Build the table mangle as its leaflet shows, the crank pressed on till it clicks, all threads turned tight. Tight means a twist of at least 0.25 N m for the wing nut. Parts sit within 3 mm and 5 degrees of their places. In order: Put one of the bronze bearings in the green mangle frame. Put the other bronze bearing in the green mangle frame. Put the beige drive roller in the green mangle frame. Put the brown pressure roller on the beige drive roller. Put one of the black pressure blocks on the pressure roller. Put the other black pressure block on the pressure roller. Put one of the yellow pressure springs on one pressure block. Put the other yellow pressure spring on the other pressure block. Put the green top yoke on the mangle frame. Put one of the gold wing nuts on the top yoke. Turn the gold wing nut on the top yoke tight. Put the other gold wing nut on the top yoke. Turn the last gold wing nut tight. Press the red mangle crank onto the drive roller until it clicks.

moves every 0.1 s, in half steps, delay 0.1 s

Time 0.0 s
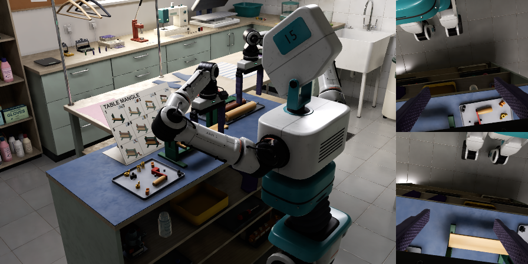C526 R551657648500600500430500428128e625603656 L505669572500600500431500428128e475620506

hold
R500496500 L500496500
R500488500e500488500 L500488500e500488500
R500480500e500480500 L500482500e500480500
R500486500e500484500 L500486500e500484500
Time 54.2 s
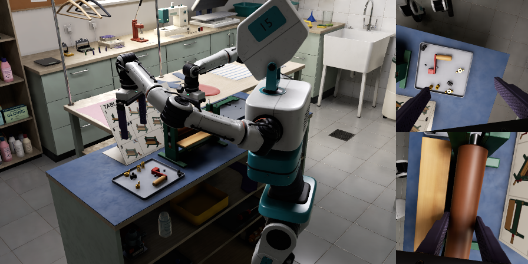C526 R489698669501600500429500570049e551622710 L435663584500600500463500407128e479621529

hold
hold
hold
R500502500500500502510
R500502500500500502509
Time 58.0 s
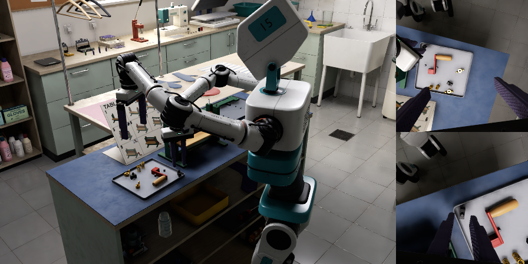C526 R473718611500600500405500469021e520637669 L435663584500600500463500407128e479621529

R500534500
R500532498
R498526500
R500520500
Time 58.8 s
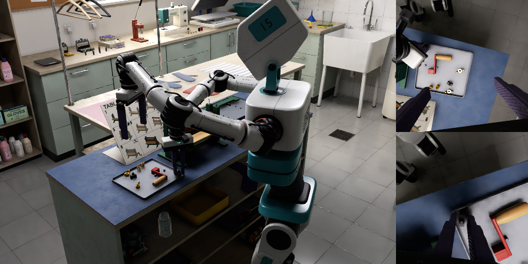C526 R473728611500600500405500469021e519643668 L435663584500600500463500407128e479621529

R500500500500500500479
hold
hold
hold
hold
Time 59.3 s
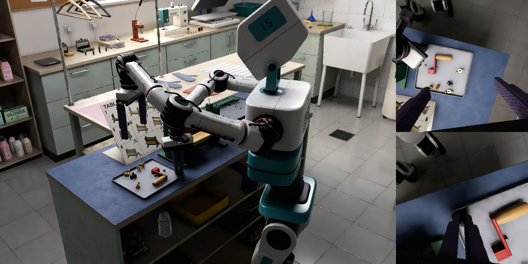C526 R473728611500600500405500469011e519643668 L435663584500600500463500407128e479621529

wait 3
R500464502
R502428504500504500500
R507402515500514500500e515438515
R514392527500526500500
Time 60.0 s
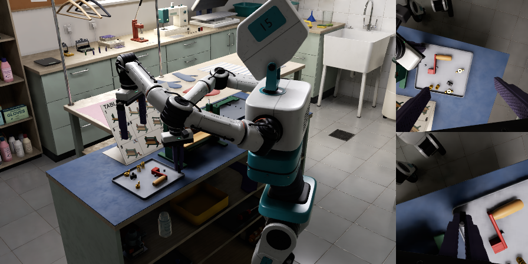C526 R473721611500600500405500470011e520639669 L435663584500600500463500407128e479621529

R521392542500538498500
R526402552500548498500
R535424571500566498500
R544446589500582498500
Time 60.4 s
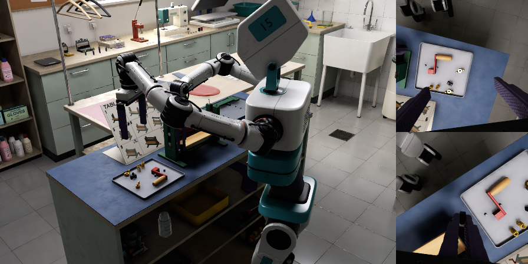C526 R477698619499600500400499497011e526624677 L435663584500600500463500407128e479621529

R549458602500592498500
R550462606500598498500e575458576
R550464606500598498500e581458568
R550464606502598498500
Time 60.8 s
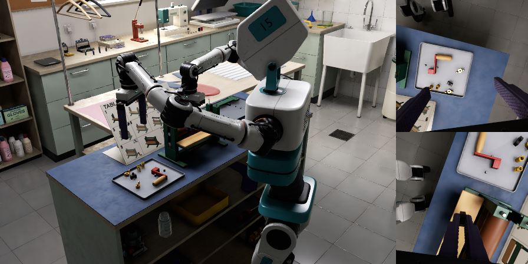C526 R487687640499600499420499559011e540615695 L435663585500600500463500407128e479621529

R550464606500598498500
R550464608500598498500
R550462608500598498500
R550462606502598498500e588488536
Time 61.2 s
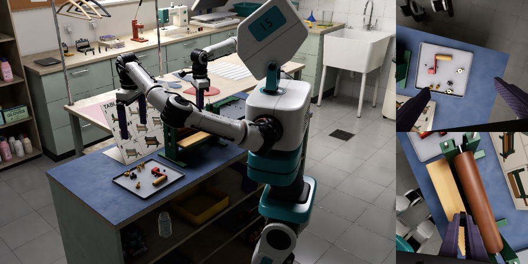C526 R499679663499600499480500598011e560609708 L435663584500600500463500407128e479621529

R551464604502598496500e584492528
R549468600500592498500e576500526
R538488583500574498500e559508522
R526510560502554498500
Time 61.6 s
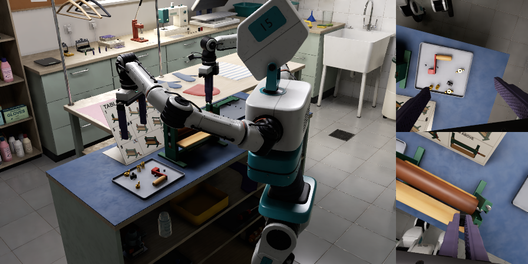C526 R509671685499600499550501587011e579609716 L435663584500600500463500407128e479621529

R514532533502530498500
R503540512
R502530504502502498500
hold
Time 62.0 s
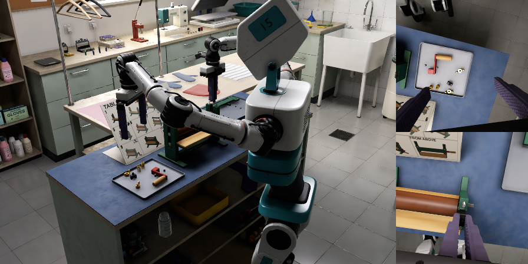C526 R513676693500600500570500571011e584612719 L435663584500600500463500407128e479621529

hold
hold
R498502498500498502500
R496506498
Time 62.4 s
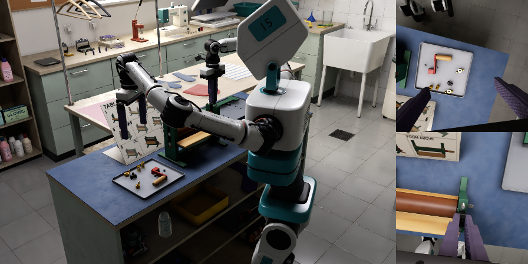C526 R513678694500600500571499571011e584612719 L435663584500600500463500407128e479621529

R498510500
R498512500
R500514500
R500516500
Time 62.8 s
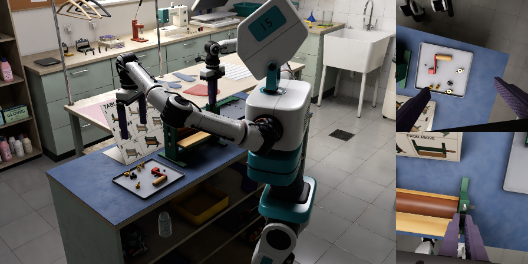C526 R513679693500600500570500571011e583613720 L435663584500600500463500407128e479621529

R498510500498500500500
hold
R500500500
hold
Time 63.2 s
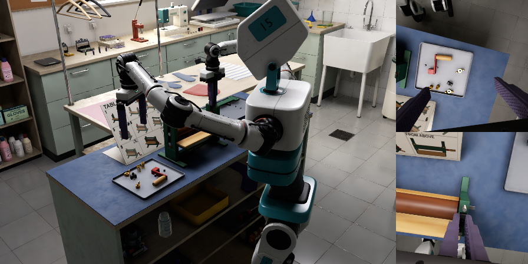C526 R513681693500600500570500571011e583614720 L435663584500600500463500407128e479621529

R500500500500500500510
R500500500500500500509
hold
hold
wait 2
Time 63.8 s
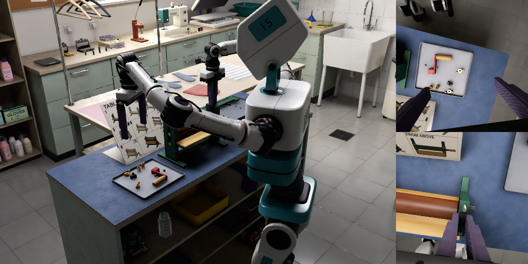C526 R513681693500600500570500571021e583614720 L435663584500600500463500407128e479621529

R500496500
R500476500
R500456500
R500452500
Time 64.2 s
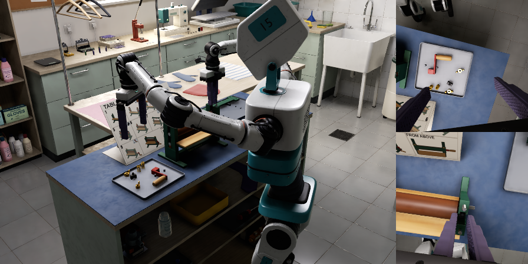C526 R513679693500600500570500571020e584613720 L435663584500600500463500407128e479621529

R500462500
R500480500
hold
R500500500
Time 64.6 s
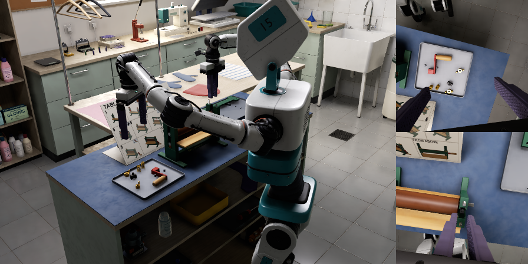C526 R513671693500600500570501571020e584611719 L435663584500600500463500407128e479621529

hold
hold
B500500506
B500500518
B500500532
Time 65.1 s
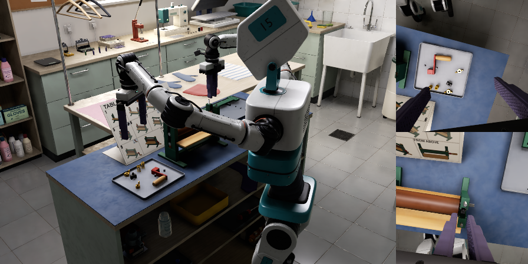C526 R512671693500600500569501572020e583611719 L435663583500600500464500407128e480621529

R498500498 L498500496 B500500543
R498500498 L500500496 B500500553
R498500498 B500500562
L500500498 B500500569
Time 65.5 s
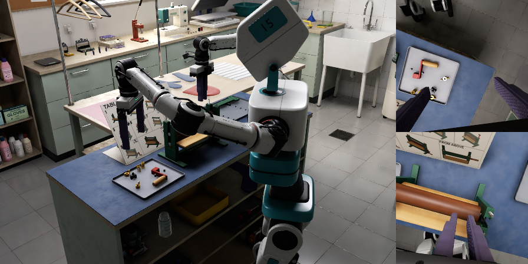C526 R498671681500600500559500581020e567611718 L438663562500600500477500403128e489621516

B500500573
B500500576
B500500576
B500500573
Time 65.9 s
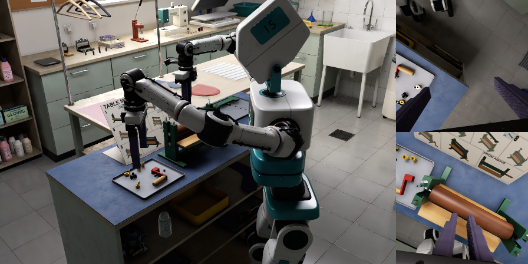C526 R481671660500600500539500592020e540611711 L449663530500600500500500400128e508621497

B500500567
R500500500 B500500561
B500500552
B500500542
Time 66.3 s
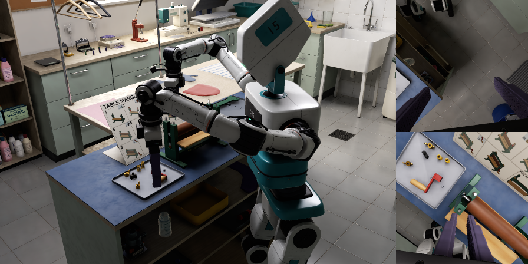C526 R470671638500600500520500598020e517611699 L464663504500600500520500402128e529621483

R500500502 L500500502 B500500530
B500500517
R502500504 L498500504
hold
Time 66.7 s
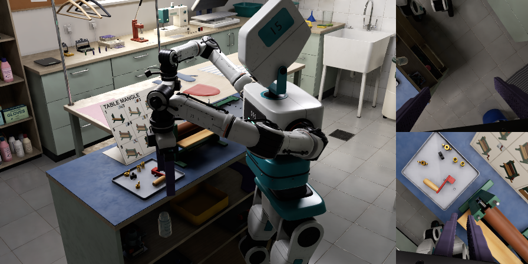C526 R466671629500600500512500599020e507611693 L471663495500600500527500404128e540621479

hold
hold
hold
R479522490500492500500
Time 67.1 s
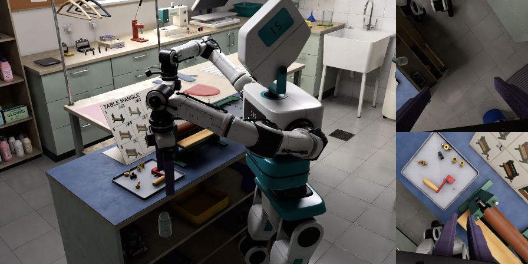C526 R467671630500600500512500599020e507611693 L471663496500600500527500404128e540621479

R455544479500482500500
R436564467500474500500
R425572462500470500500
R423578462500468500500
